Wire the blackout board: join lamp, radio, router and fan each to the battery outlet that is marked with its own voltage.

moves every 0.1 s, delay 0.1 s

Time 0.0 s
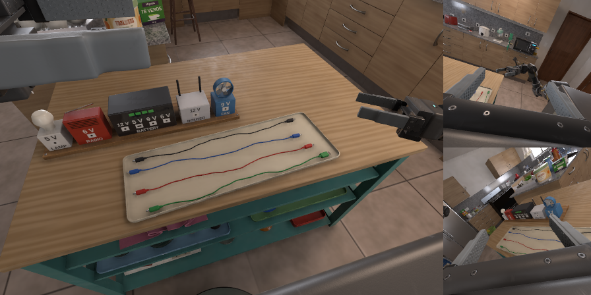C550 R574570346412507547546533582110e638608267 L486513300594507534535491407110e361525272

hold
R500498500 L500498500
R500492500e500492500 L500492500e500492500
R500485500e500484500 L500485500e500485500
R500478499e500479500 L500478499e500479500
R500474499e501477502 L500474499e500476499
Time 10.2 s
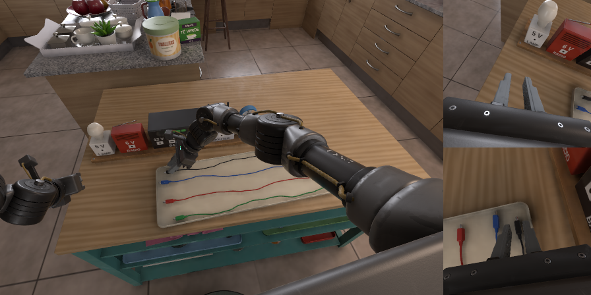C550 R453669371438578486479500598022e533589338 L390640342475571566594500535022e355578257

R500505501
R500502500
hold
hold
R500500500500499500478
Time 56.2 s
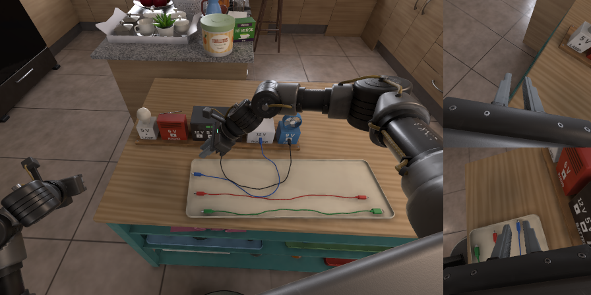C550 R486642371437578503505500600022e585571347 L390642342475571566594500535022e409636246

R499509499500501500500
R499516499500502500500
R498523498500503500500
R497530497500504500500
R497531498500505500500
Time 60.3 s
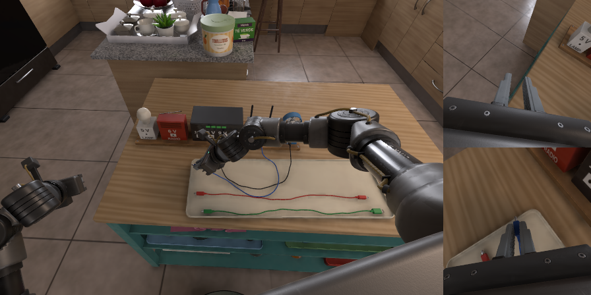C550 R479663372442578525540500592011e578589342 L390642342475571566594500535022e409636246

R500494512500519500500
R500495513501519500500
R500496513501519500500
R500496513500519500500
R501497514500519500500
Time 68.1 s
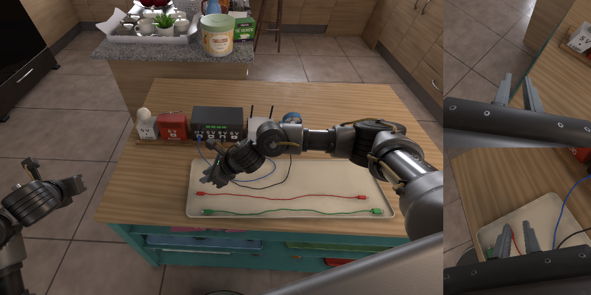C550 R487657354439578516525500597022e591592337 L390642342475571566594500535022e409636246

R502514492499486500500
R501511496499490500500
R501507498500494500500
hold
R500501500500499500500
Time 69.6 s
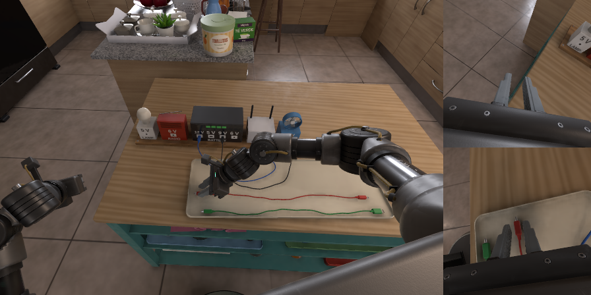C550 R484670348437578501501500600022e586597336 L390642342475571566594500535022e409636246

R499506500
hold
hold
R500500500500500500478
hold
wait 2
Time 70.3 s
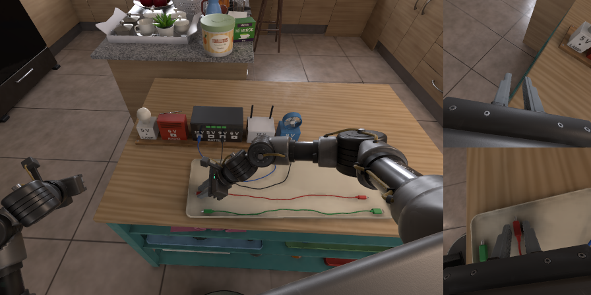C550 R483672348437578501501500600022e585598335 L390642342475571566594500535022e409636246

hold
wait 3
R500497500
R501494500500501500500
R502489501500503500500
R503485502500505500500
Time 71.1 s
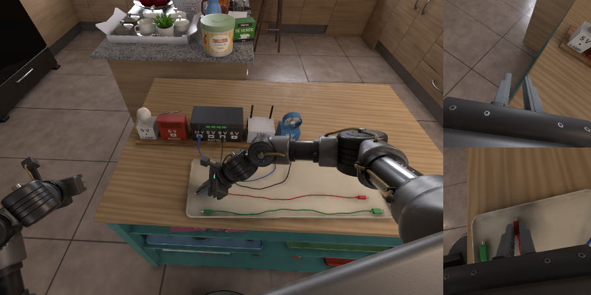C550 R483671348437578501502500600011e585598335 L390642342475571566594500535022e409636246

R505482505500509500500
R508481508500513500500
R511483511500516500500
R514487514500518500500
R515490516500519500500
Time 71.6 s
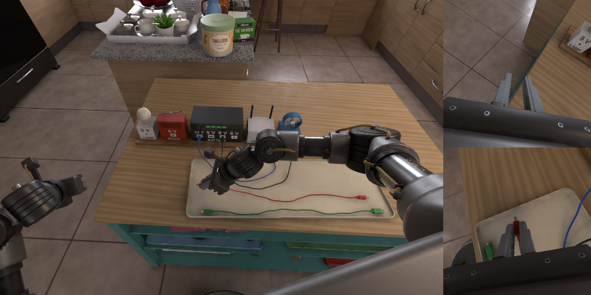C550 R487662352438578513521500598011e591595335 L390642342475571566594500535022e409636246

R516492517500519500500
R517494518501519500500
R516495518501519500500
R516497518500519500500
R516498519500519500500
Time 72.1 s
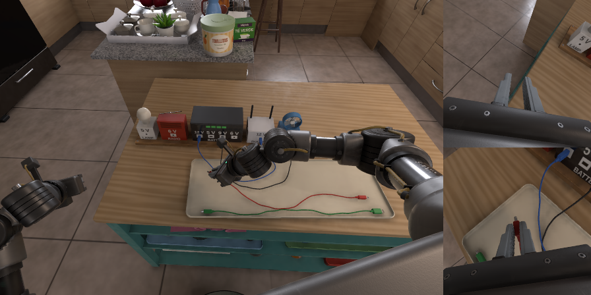C550 R495658361447577534553500585011e596595333 L390642342475571566594500535022e409636246

R515499520500519500500
R515499520500519499500
R514500520500519499500
R514500521500519500500
R513501521500519500500
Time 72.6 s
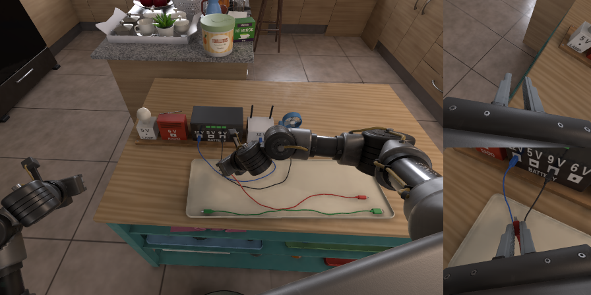C550 R503657372462578550579500561011e595596333 L390642342475571566594500535022e409636246

R513501521500519500500
R512503521500519499500
R511503522500519499500
R510504522501519500500
R510504523501519500500
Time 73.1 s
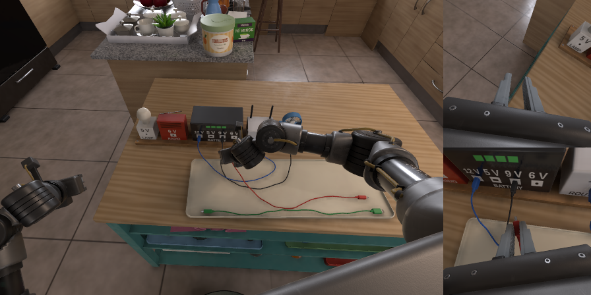C550 R510658383481578560595500530011e589598334 L390642342475571566594500535022e409636246

R508505523500518499500
R506504523500516500500
R505504520500512500500
R504504517500508500500
R502503513501505500500
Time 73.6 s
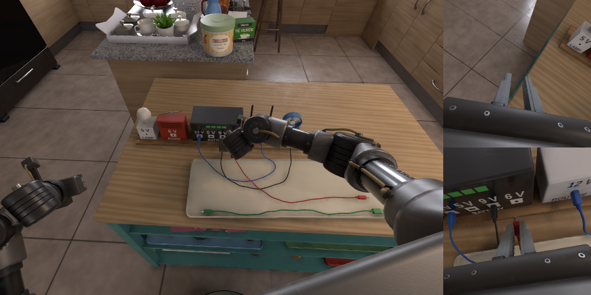C550 R514661395500578563600500500011e579601335 L390642342475571566594500535022e409636246

R501502508
R500501503
R500500501500500500500
hold
hold
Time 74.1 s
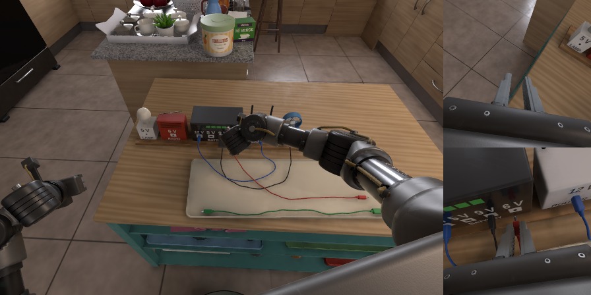C550 R515662399503577563600500495011e577600336 L390642342475571566594500535022e409636246

hold
R501500502
R502500504
R502500505
R501499505
R500499506
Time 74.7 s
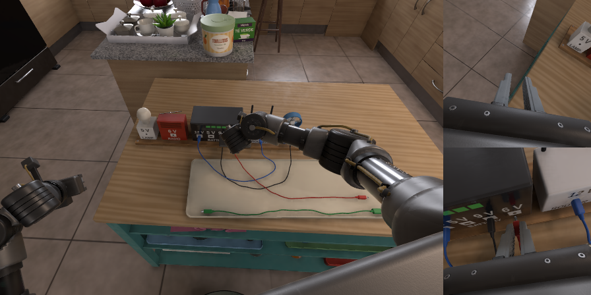C550 R515662401503578563600500495011e577599336 L390642342475571566594500535022e409636246

R500500506
R500500505
R500500506
R500500507500500500500
R501500508
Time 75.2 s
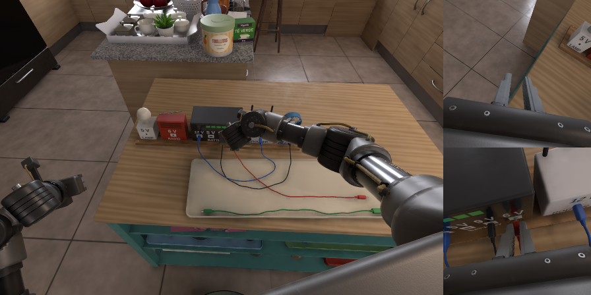C550 R515662404503578563600500495011e576598338 L390642342475571566594500535022e409636246

R501500510
R501500511
hold
hold
R501500505
R500500502
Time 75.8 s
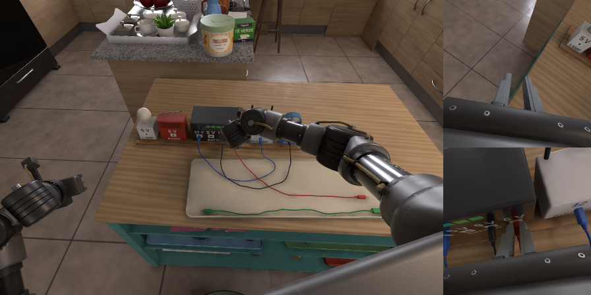C550 R515662405503578562600500495011e575598339 L390641342475570566594500535022e409636247

R500500500
R500500498
hold
hold
R500500498499500500511
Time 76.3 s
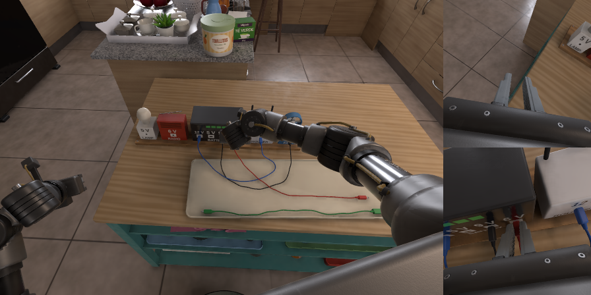C550 R516662404503577563600500495011e576598337 L390642342475571566594500535022e409636246

hold
hold
hold
hold
hold
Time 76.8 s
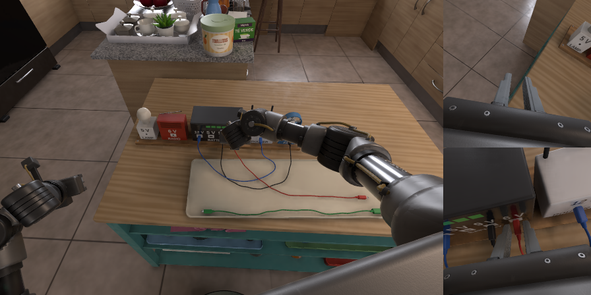C550 R516662404503578563600500495022e576598338 L390642342475571566594500535022e409636246

R500497499 L501498505501501501500
R500494497 L503497510503503502500
R501490492 L505496516505506503500
R502487488 L508496521507508504500
R507482483501498500500 L511495527509511505500
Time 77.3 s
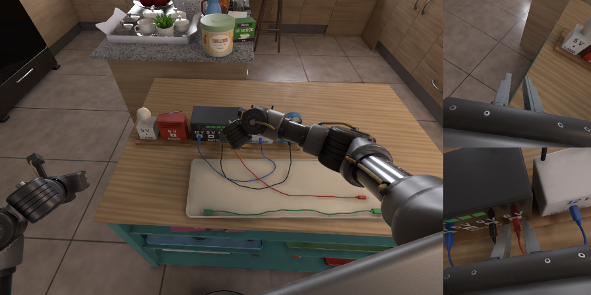C550 R516659402503578563600500495022e577598337 L392640347477567571595501530022e399633242

R514480480502496500500 L514494529510514506500e480489497
R524480480503495500500 L517494527510515507500
R532481479503493500500 L520494526509516507500
R538482481504492500500 L522495525509516508500
R541484483504491500500 L526496524508516508500
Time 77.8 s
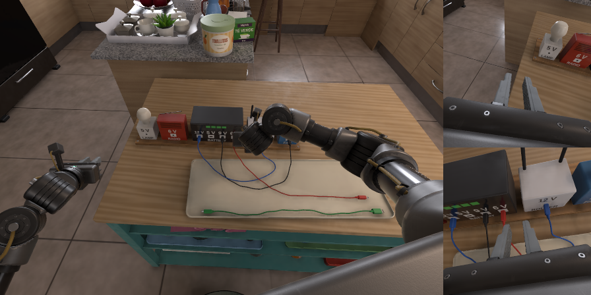C550 R527649391496575566600500505022e590599333 L400638362490552585599510505022e389627242

R538486486504492500500 L530498522507515508500
R534488488503493500500 L534499521506516508500e507500515
R523491491502495500500 L537500519504516509500e509500518
R514494494501496500500 L540501518503516509500
R506497497 L543502516501515508500
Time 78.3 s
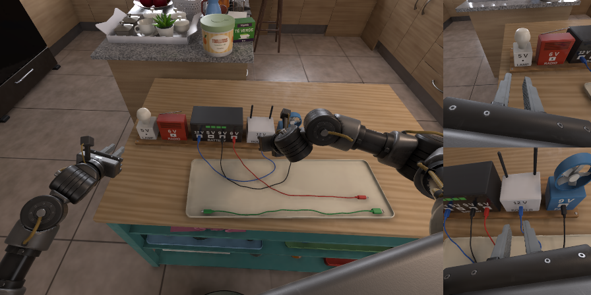C550 R543642385488571570599500517022e615592324 L418637373508543590594526479022e391627250

L546502515498514507500e505491528
L547503513495513506500e503487532
L546504511493512505500
L546504509491510503500
L546504509488509501500
